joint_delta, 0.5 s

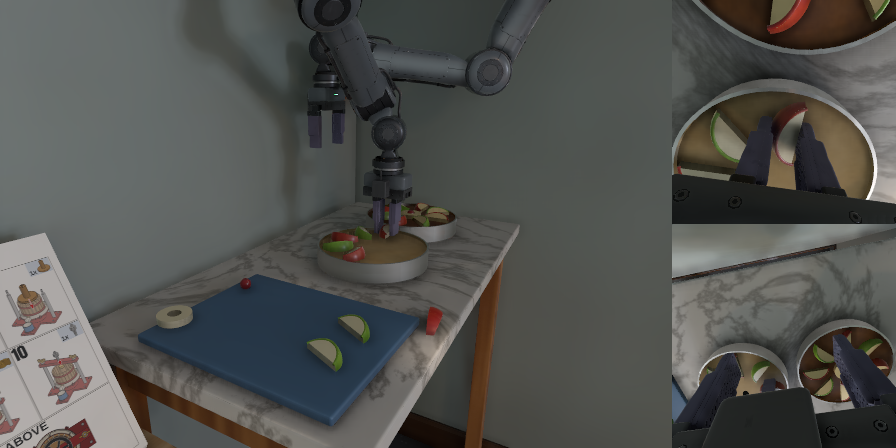R joints 18 -6 -25 85 9 -103 16, 497 -56 230, 0 0 -100, 0 -100 0, 94. L joints 55 7 -115 79 -54 -28 -110, 305 11 56, 0 0 -100, -100 2 0, 25. Torso joints 785. Base. Camera -70 886 351, 48 -83 -29, -87 -50 0

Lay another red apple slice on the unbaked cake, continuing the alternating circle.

L495492497485501502497515 B500500500
